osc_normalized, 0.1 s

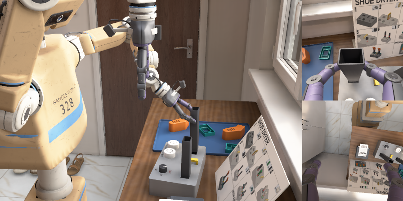R 342 -224 1364, 0 0 -100, 0 100 0, 126, tips 0 -74 146, 0 74 147. L 502 225 1063, 75 -18 -64, -23 -97 1, 33, tips 0 24 145, 0 -26 146. Base. Camera 395 -984 1626, -5 93 -38, 100 4 -1

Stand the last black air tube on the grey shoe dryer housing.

[0.000, 0.000, 0.000, 0.000, 0.000, 0.000, -1.00, 0.000, 0.000, 0.000, 0.000, 0.000, 0.000, -0.003, 0.002, -0.018, 0.000, 0.000, 0.000, 0.71, 0.000, 0.000, 0.000, 0.000, 0.000, 0.000, 0.000, 0.000, 0.000]
